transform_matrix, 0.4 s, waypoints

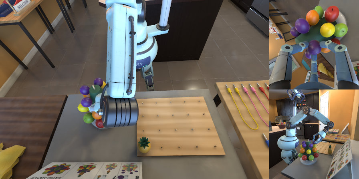R 405 -253 974, -65 -27 -71, 75 -37 -55, 36, tips 0 -25 146, 22 13 145, -23 13 146. Base. Camera 721 -167 1426, -60 10 -80, 25 97 -7
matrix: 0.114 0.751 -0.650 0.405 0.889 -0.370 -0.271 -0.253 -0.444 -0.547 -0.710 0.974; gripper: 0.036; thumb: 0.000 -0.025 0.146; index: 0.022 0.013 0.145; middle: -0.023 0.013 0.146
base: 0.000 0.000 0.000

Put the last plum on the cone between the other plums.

matrix: 0.115 0.752 -0.649 0.397 0.889 -0.370 -0.271 -0.256 -0.444 -0.546 -0.711 0.966; gripper: 0.021; thumb: 0.000 -0.015 0.142; index: 0.010 0.006 0.140; middle: -0.009 0.003 0.139
